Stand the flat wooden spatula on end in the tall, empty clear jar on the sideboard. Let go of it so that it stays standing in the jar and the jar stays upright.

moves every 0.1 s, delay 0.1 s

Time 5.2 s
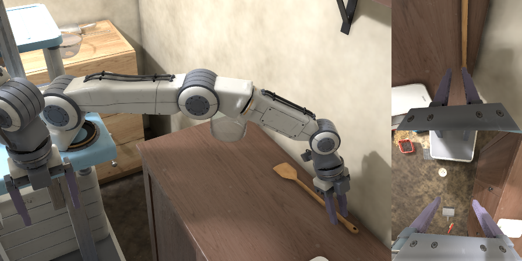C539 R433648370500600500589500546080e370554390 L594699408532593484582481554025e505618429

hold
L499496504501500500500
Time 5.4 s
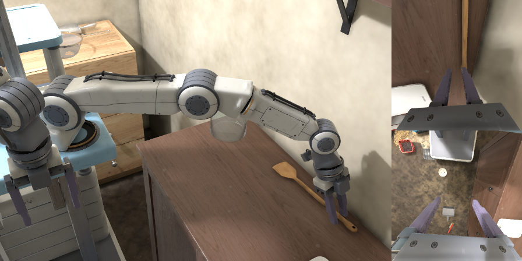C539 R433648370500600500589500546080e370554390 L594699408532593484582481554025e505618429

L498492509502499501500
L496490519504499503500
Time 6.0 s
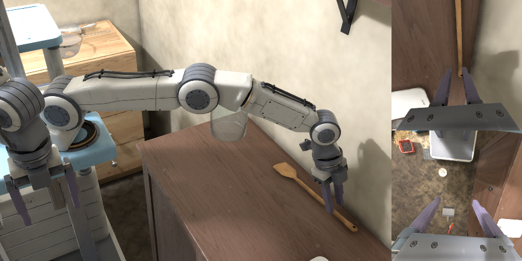C539 R433648370500600500589500546080e369554390 L592696418528596491582481553025e505615432

L497509514504499503500
L498507507
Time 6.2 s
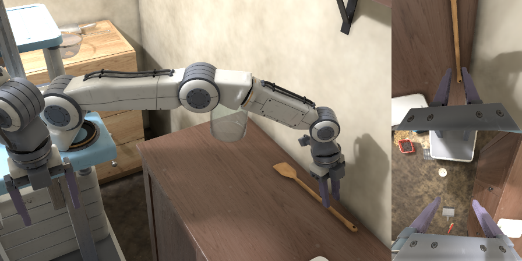C539 R433648370500600500589500546080e369554390 L592697422526596494583481553025e505617433

L499504503501500500500
hold
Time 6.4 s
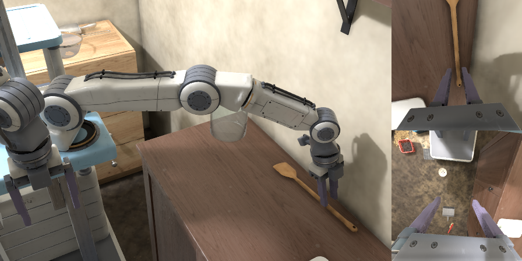C539 R433648370500600500589500546080e369554390 L592699423525597496583481553025e505618433

hold
hold
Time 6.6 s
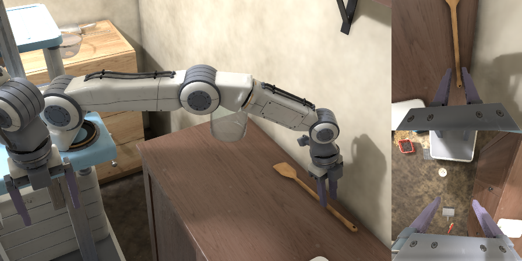C539 R433648370500600500589500546080e369554390 L591699423525597496583481553025e505617433

L499497504
L498495509
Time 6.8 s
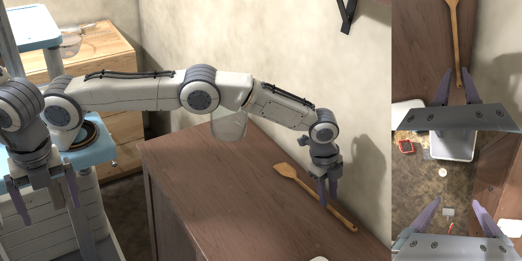C539 R433648370500600500589500546080e369554390 L591699423525597496583481553025e505617433

L498497512500501500500
L498502511
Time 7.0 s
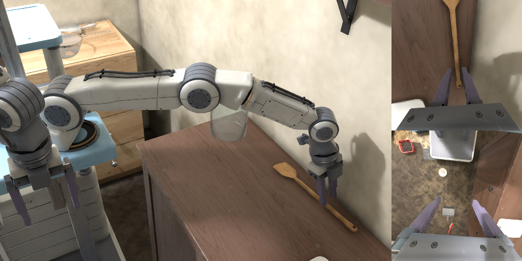C539 R433648370500600500589500546080e369554390 L591698424526597496583481553025e505616434

hold
L499502503
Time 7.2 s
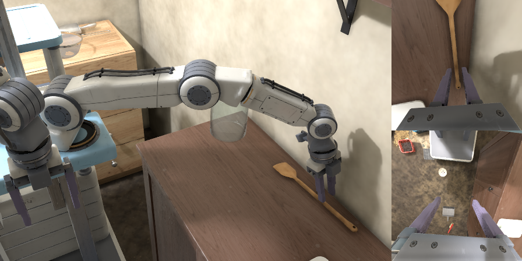C539 R433648370500600500589500546080e370554390 L591698426525597495583481552025e505615435

hold
hold
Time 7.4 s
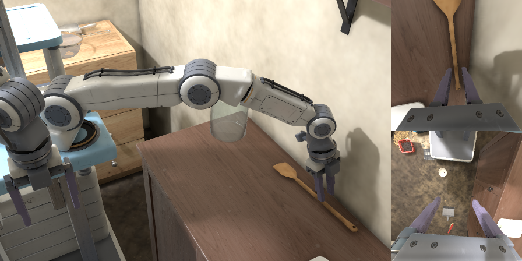C539 R433648370500600500589500546080e369554390 L591699427525597495583481552025e505615435

L500500500
hold
L500501500
L499504500500500501500
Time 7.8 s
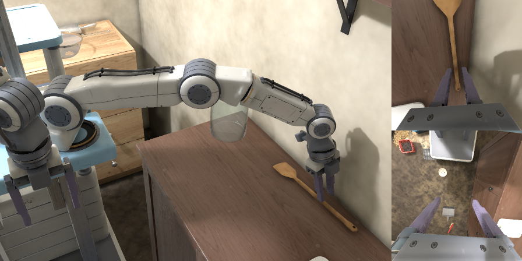C539 R433648370500600500589500546080e369554390 L591699427525597495583481552025e505615435

L499506500
L499507499
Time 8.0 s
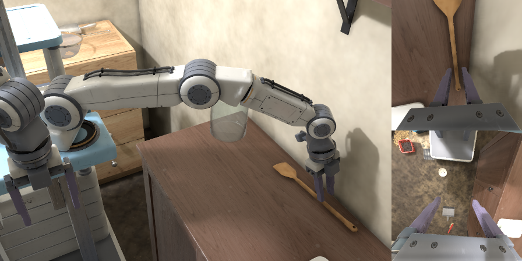C539 R433648370500600500589500546080e369554390 L591699427525597495583481552025e505616435

L500507499
L500507499
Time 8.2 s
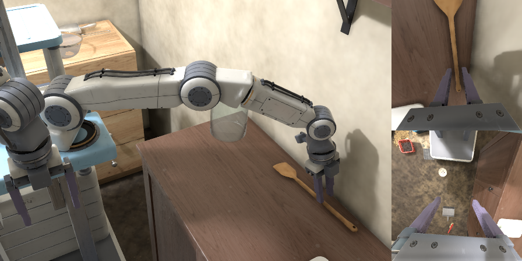C539 R433648370500600500589500546080e369554390 L590701427525597495583481552025e505617435

L500507500
L500506500
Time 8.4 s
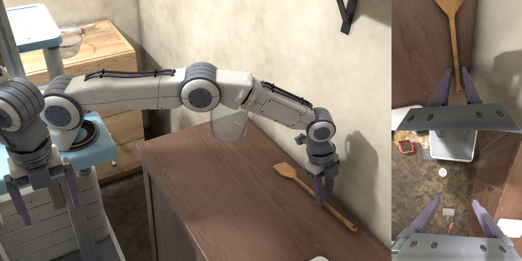C539 R433648370500600500589500546080e369554390 L590702427524597495583481552025e505618435

L500506500
L500507500
